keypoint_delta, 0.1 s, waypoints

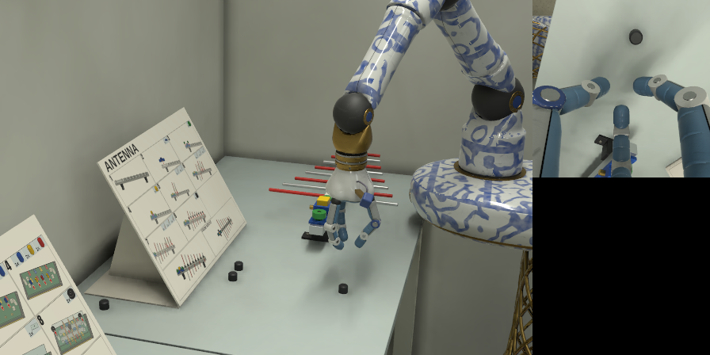R 168 622 1442, 1 100 2, -96 1 28, 28, tips 0 -22 146, 19 11 146, -19 11 147. Base. Camera 713, 1 33 94, 100 -2 0

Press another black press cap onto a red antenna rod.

R495505461496499497504499494t500499500i500500500m500500500 B500500500
